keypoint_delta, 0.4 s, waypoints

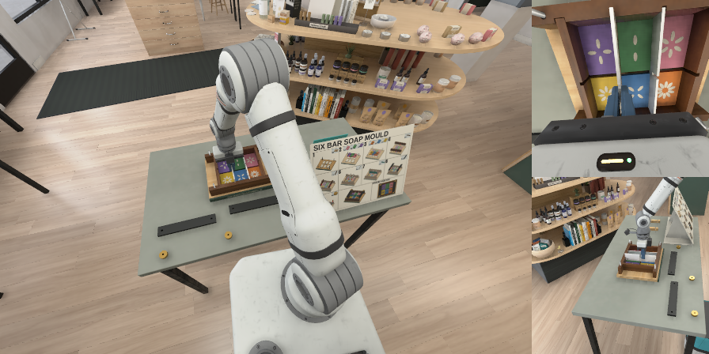R -147 664 546, 0 100 0, 96 0 26, 3. Base. Camera 1563, 0 80 60, 100 0 0

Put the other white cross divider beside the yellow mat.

R501511500504499502495499499 B500500500
